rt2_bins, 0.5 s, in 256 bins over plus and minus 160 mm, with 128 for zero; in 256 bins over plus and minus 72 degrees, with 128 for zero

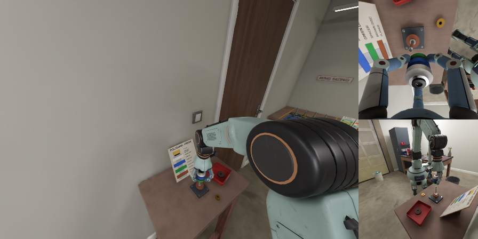R 483 61 148, 0 0 -100, -100 6 0, 40, tips 0 -27 146, 24 14 146, -25 15 146. Base. Camera 64 204 702, 89 -6 -45, -7 -100 0

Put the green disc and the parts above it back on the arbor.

0 148 120 122 128 128 129 209 128 128 128 128 128 128 128 128 128 128 128 128
